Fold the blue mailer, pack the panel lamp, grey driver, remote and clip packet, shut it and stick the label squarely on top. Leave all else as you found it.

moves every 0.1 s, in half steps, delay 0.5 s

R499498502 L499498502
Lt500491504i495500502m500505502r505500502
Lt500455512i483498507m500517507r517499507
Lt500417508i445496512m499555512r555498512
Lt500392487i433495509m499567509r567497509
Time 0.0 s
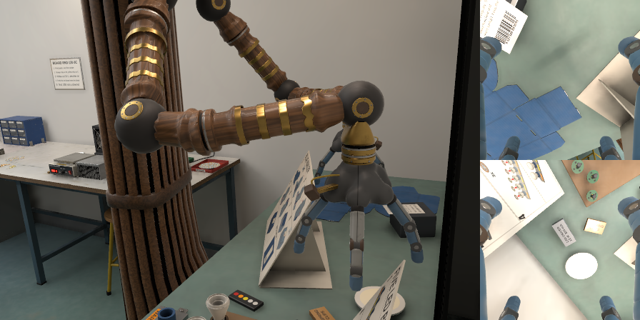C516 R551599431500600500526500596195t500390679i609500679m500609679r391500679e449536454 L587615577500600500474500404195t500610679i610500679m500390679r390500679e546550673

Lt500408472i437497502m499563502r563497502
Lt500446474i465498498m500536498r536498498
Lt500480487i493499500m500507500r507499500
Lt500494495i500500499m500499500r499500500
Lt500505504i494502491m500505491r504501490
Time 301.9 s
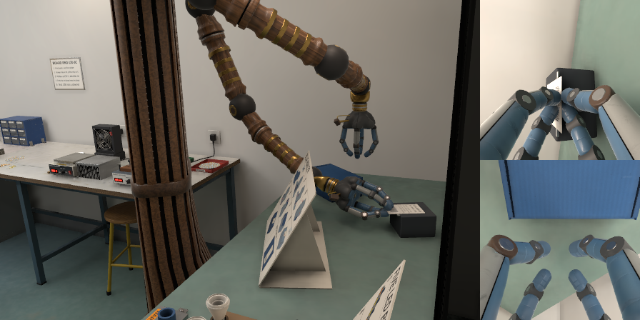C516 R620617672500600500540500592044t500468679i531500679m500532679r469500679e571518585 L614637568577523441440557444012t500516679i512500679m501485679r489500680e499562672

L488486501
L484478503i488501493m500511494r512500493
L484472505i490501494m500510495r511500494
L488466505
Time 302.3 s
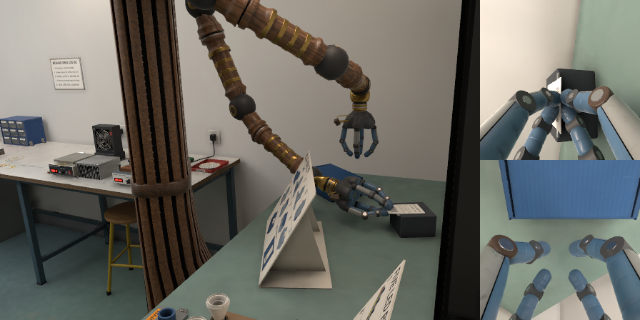C516 R620617672500600500540500592044t500468679i531500679m500532679r469500679e571518585 L614637568577523441440557444008t500514679i510499679m501486679r490500679e499562672

L491458507
L495452512m500510494
L497456518
L494460520
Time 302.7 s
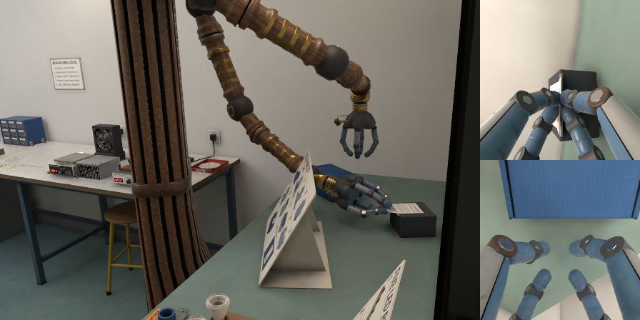C516 R620617672500600500540500592044t500468679i531500679m500532679r469500679e571518585 L613635568577523441440557444006t500513679i510500679m500487678r490500679e496564673

L494464522
L496474524
L498482524
L496486524e482504505
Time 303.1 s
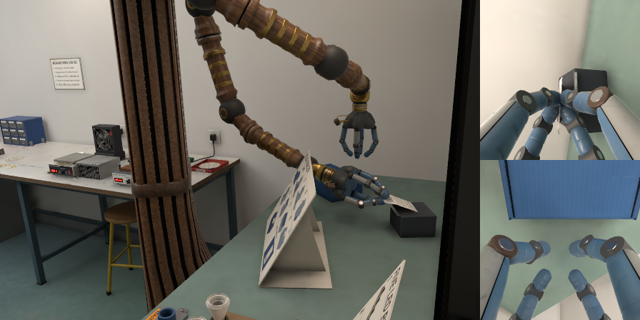C516 R620617672500600500540500592044t500468679i531500679m500532679r469500679e571518585 L611627570577523441440557444006t500513679i510500679m500487679r490500679e488566677

L498484524e480504500
L496484526e482502503
L498486530
L496482548
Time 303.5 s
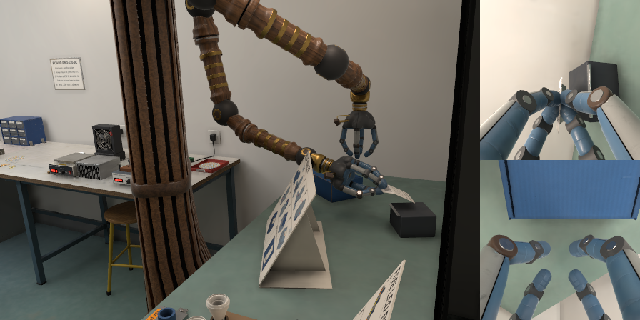C516 R620617672500600500540500592044t500468679i531500679m500532679r469500679e571518585 L611620575577523440440557444006t500513679i510500679m500488678r490500679e481568679

L492480572
L485480585i489501494m499511494
L481480587t500493496i488501493m499512493r513500493
L473482584500498498500t500492495i486501492m499514491r514500491
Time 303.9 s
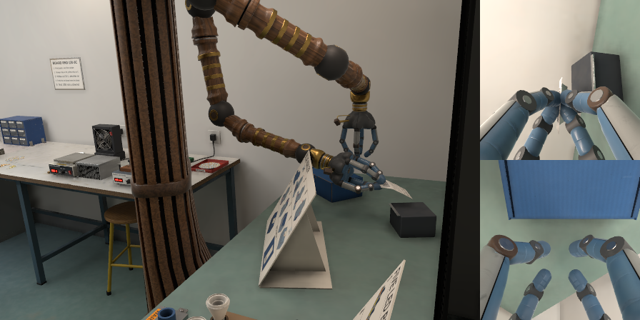C516 R620617672500600500540500592044t500468679i531500679m500532679r469500679e571518585 L611618581577523440440557444006t500513679i510500679m500488678r490500679e476569680

L464486579500496498500t500491495r515500491
L461490561500494500500m499514491
L463492539500492500500r514500491
L464492525500490498500
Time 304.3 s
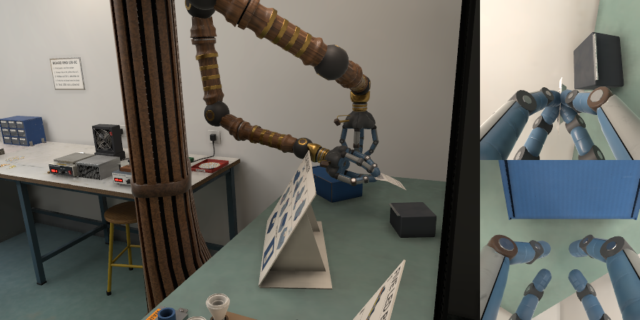C516 R620617672500600500540500592044t500468679i531500679m500532679r469500679e571517585 L611615595577523441440557444006t500513679i510500679m500488678r490500679e471570690

L464494523498490498500t500492496i488500493m499512493r512500493e461498509
L466496521498492500500t500494497i490500494m499510494r511500494e463498505
L470496520500492500500i491500495m499509495r510500495e462496493
L472496520500490498500r510500494e461496483
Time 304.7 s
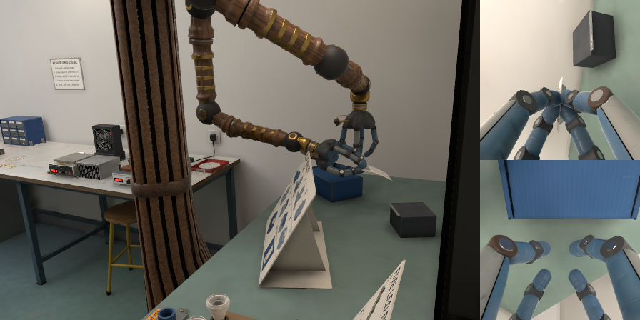C516 R620617673500600500540500592044t500468679i531500679m500532679r469500679e571517585 L604613612578524443441557443005t500513678i510500679m500488678r490500678e461570702

L471498516500490498500e461496483
L473498516500490500500e461494481
L470498526500488500500e456492478
L463498541500486500500e440486473
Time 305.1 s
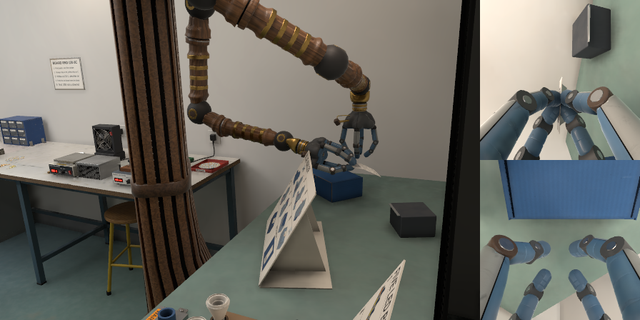C516 R620617672500600500540500592044t500468679i531500679m500532679r469500679e571518585 L597612618582523448445557439005t500513679i510500679m500488678r490500678e451570704

L456498555500482500500e430482469
L463498567500480498500e436480471
L470502578500480498500t500493496i489501494m500512493r512500493
L479502585500480500500t500494497i490501495m500510494r510500494
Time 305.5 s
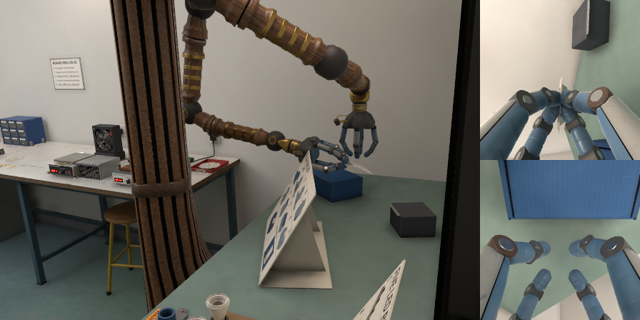C516 R620617672500600500540500592044t500468679i531500679m500532679r469500679e571518585 L591612623586523454450557435005t500513679i510500679m500488678r490500678e441568700

L483504585500482500500t500493496i489501494m499512493r512500493
L490504575500488498500i487500492m499513492r513500492
L495506568500492498500t500491495i486500491m499514491r515500491
L497506560500494500500t500494497i491501495m499510494r510500494
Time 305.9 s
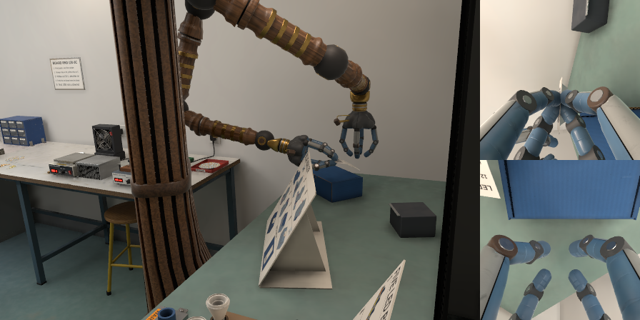C516 R620617672500600500540500592044t500468679i531500679m500532679r469500679e571517585 L584612635591523465458557430005t500513679i510500679m500488678r490500678e426564695

L500504552
L502500528
L499500508
hold
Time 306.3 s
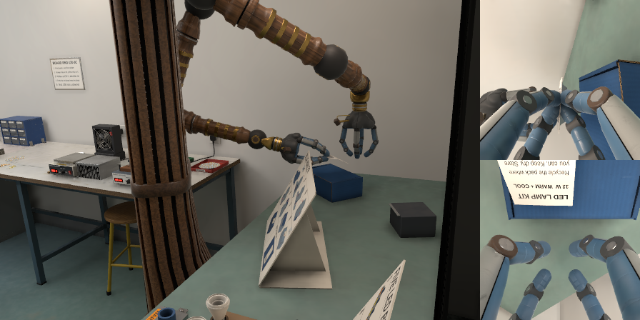C516 R620617672500600500540500592044t500468679i531500679m500532679r469500679e571517585 L580613653594523476467557425005t500513679i510500679m500488678r490500678e419561695

hold
hold
L498498498
hold
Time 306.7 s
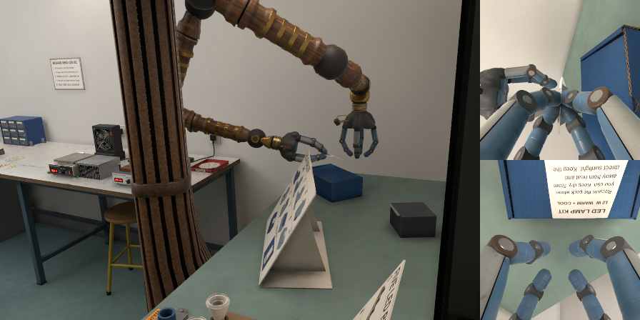C516 R620617673500600500540500592044t500468679i531500679m500532679r469500679e571517585 L581614664595523479469557424005t500513679i510500679m500488678r490500678e418561701

L498500496
hold
hold
hold
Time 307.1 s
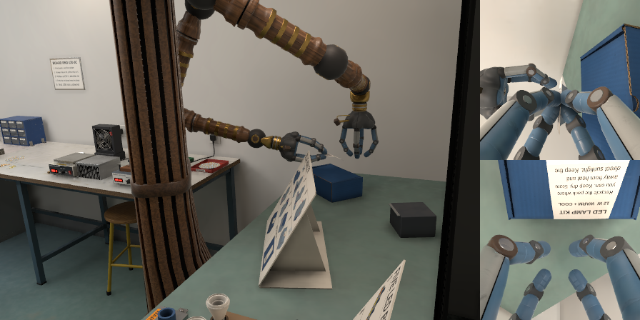C516 R620617672500600500540500592044t500468679i531500679m500532679r469500679e571517585 L581614664595523479469557424005t500513679i510500679m500488678r490500678e418561701

L500508494
L503520490
L503526492
L500526494
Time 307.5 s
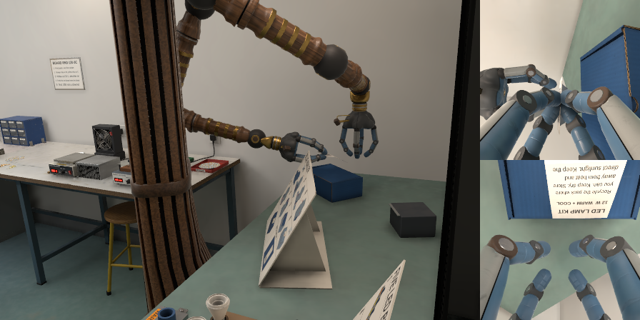C516 R620617673500600500540500592044t500468679i531500679m500532679r469500679e571517585 L581614664595523479469557424005t500513679i510501679m500488678r490500678e418561700

L496524496
R492498499 L492526495
R470502500 L488524495
R448510502e493512485 L488522495
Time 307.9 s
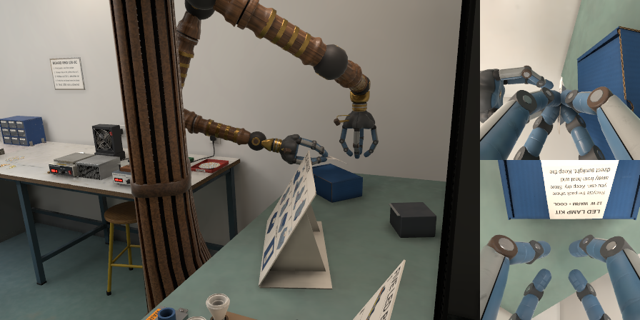C516 R620617673500600500540500592044t500468679i531500679m500532679r469500679e571517585 L581617663595523479469557424005t500513679i510500679m500488678r490500678e419562700

R440520501e491518485 L490512495
R446528500e487522491 L494504498
R460534497
R474534496
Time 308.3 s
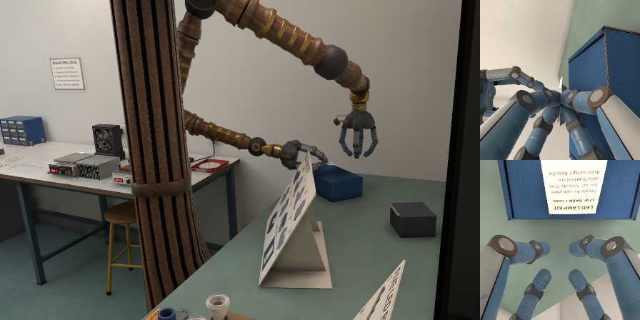C516 R619617673500600500540500592044t500468679i531500679m500532679r469500679e571518585 L581623662595523479469557424005t500513679i510501679m500488678r490500678e422563699

R486532495
R492526495
R494514498
hold
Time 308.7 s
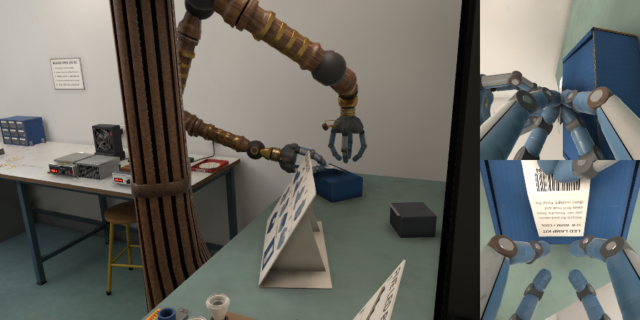C516 R608622673500600500540500592044t500468679i531500679m500532679r469500679e568522581 L579625662595523479469557424005t500513679i510500679m500488678r490500678e422563699

L498498498
hold
Lt500495497i493500496m500507496r508499496
Lt500498499i498500499m500503499r503500499
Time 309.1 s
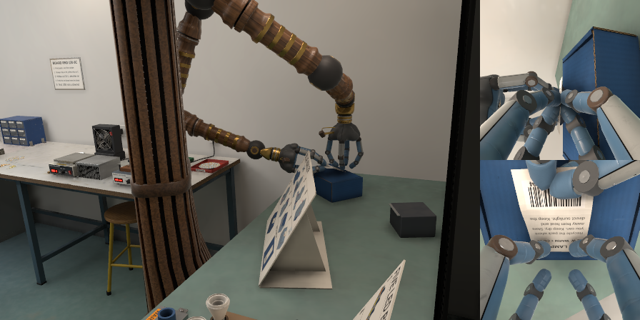C516 R605629672500600500540500592044t500468679i531500679m500532679r469500679e566525582 L579625662595523479469557424005t500513679i510500679m500488678r490500678e422563699

Lt500501500i501500500m500499500r499500500
Lt500502500i501500500m500499500r499500500
Lt500502500i502500500m500498500r498500500
Lt500503500i502500500m500498500r497500500
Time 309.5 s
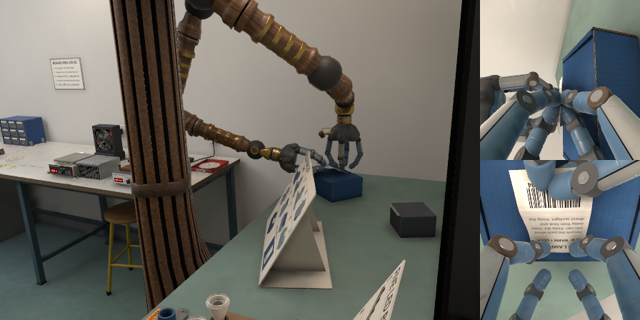C516 R605629672500600500540500592044t500468679i531500679m500532679r469500679e565526582 L579625661595523479469557424005t500513679i510500679m500488678r490500678e422563699

Lt500505500i506500500m500496500r492499500
Lt500506500i506500500r490499500
Lt500507501r489498501
Lr488497503
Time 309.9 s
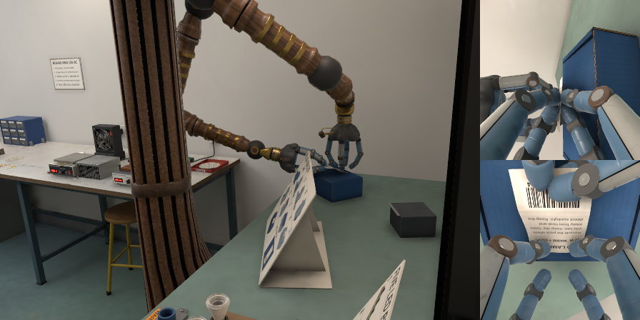C516 R605629672500600500540500592044t500468679i531500679m500532679r469500679e565526582 L579625661595523479469557424008t500514679i512500679m501486678r489501679e422563699

R498502500 Lt500507503r487496505
R498508500 Lt500505502i498500499r490496504
R498512500 Lt500500501i493500496m499506497r499497501
R498516498 Lt500495498i488500494m499511495r505498498
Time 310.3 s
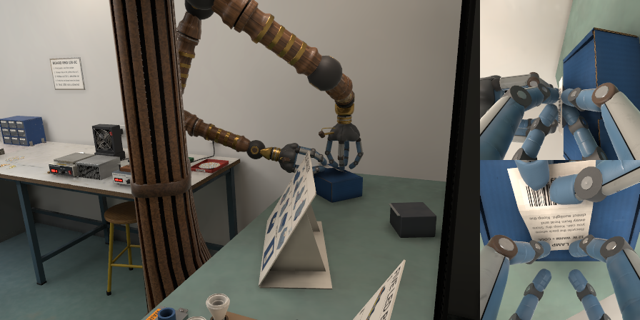C516 R605629672500600500540500592044t500468679i531500679m500532679r469500679e565526582 L579625661595523479469557424014t500516677i517500679m501483678r488502676e422563699

R498516498 Lt500493497i486500493m500513493r509498495
R498514500t500499500i501500500 Lt500495497i492500496m500508496
Lt500497498i496499498m501504498r507499496
Ri502500500 Lt500499499i498499499m501501499r504499498
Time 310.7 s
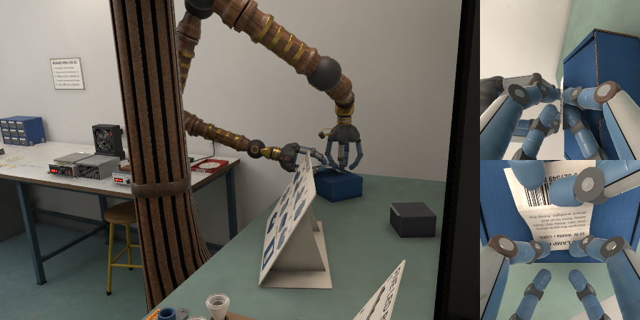C516 R605630672500600500540500592044t500468679i531500679m500532679r469500679e565526582 L580625661595524479469558424017t500518677i517500679m501482678r486502676e422563698

Lt500500501i500499500m501499500r502499499
Ri502500501 Lt500501501i501499501m501498501r500499500
Rt500498501 Lt500502501i501500501
Lt500503502i508500503m501494503r495499502
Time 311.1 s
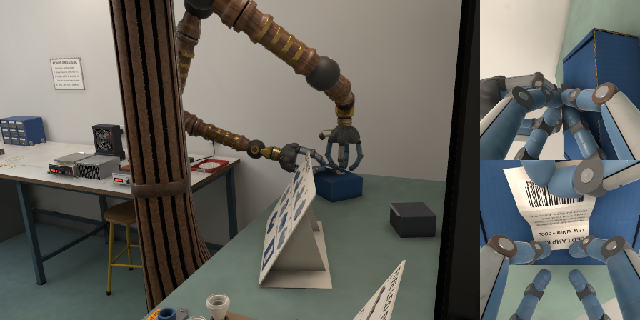C516 R605631672499600499540501592043t500469678i531500678m500532679r469500679e565526583 L579625661595524479469557424007t500516677i510501675m499490675r486501676e422563698

Ri502500502 Li509501504r494499503
Rt500498502 Li509501503r493499503
L494500500i503500501r493499503
Ri503501502 L488500497i500500499
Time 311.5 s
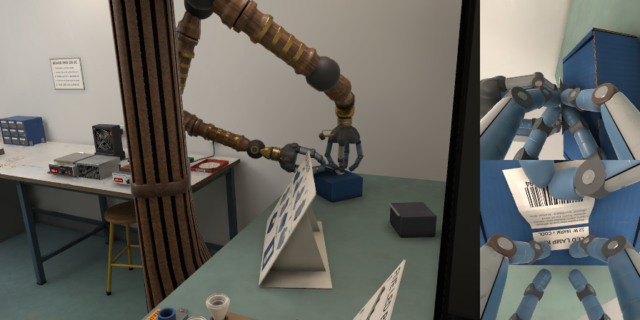C516 R605632672499600499540501592043t500469678i531500678m500532679r469500679e565526584 L579625661595524479469557424009t500516677i511500676m499487676r486501677e422563698

R496512498 L484498497i498500499r495499502
Ri503501502 L484496497r496498501
L484496497
Rt500497502i504500502 L484496495r500497499
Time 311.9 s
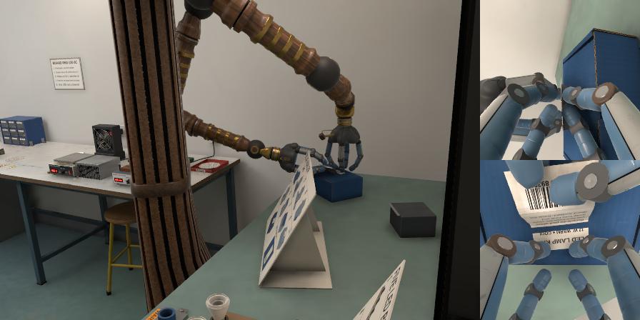C516 R605631672499600499540501592043t500469678i531500678m500532679r469500679e565526584 L579625661595524479469557424017t500519679i520500680m500482678r483500678e422563699

L488496497r503497498
L492498499r507498497
Lr509498496
Rt500496502i505500503 Lr510498496
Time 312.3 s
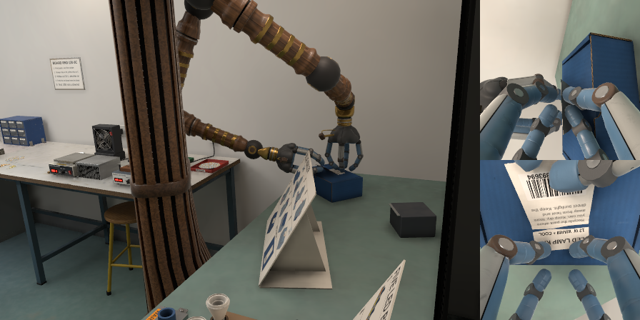C516 R605631672499600499540501592043t500469679i531500678m500532679r469500679e565526584 L576625660595523479469557424018t500519679i519500679m500482679r477501681e420562698

Lr511499495
Ri506500503 Lr504501498
Lr500501500
Lr498501501
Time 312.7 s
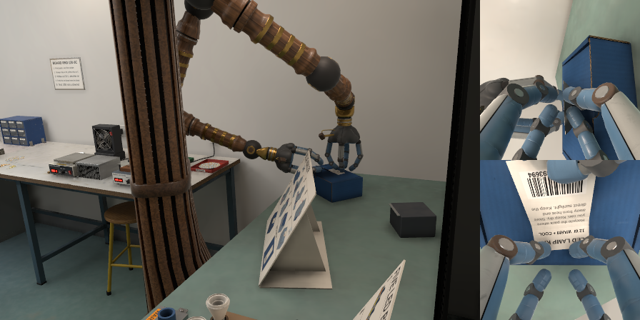C516 R605631672499600499540501592043t500469679i530500678m500532679r469500679e565526584 L575624659595523479469557424018t500519679i519500679m500482679r474500682e418561698

hold
Ri507500502
L494498498
Rt500496501 L488496495
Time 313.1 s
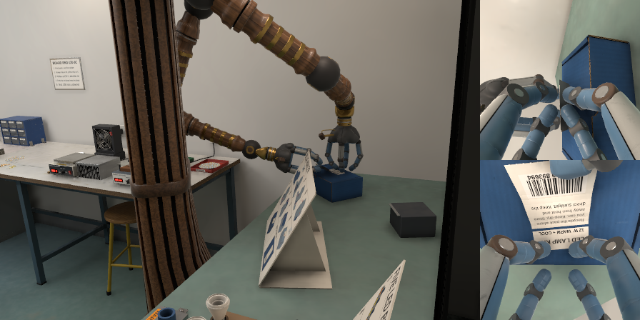C516 R605631672499600499540501592043t500469679i530500679m500532679r469500679e565526584 L575624660595523479469557424018t500519679i519500679m500482679r484499677e418561698

L486496495
Ri507500503 L490498495
Rt500496502 L494498498
hold
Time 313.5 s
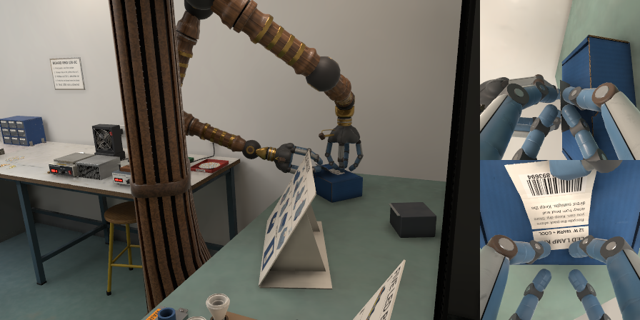C516 R605631672499600499540501592043t500469679i531500679m500532679r469500679e565526584 L575624660595523479469557424017t500519679i519500679m500482679r482500678e418561698

hold
hold
hold
hold
